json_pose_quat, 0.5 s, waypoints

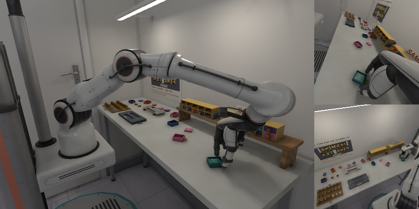R 461 -446 32, -15 10 -98, 54 84 0, 30, tips 21 31 177, 21 103 179, 9 62 105, -14 57 93, -30 56 84. Base. Camera -42 -792 405, 53 80 -28, 82 -57 -4
{"arm": {"position": [0.461, -0.446, 0.032], "rotation": [0.087, -0.282, -0.955, -0.027], "gripper": 0.030, "thumb": [0.021, 0.031, 0.177], "index": [0.021, 0.103, 0.179], "middle": [0.009, 0.062, 0.105], "ring": [-0.014, 0.057, 0.093], "little": [-0.030, 0.056, 0.084]}, "base": [0.000, 0.000, 0.000]}

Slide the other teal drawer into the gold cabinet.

{"arm": {"position": [0.462, -0.447, 0.024], "rotation": [0.090, -0.282, -0.955, -0.027], "gripper": 0.026, "thumb": [0.021, 0.035, 0.177], "index": [0.021, 0.097, 0.179], "little": [-0.030, 0.055, 0.084]}, "base": [0.001, 0.000, 0.000]}
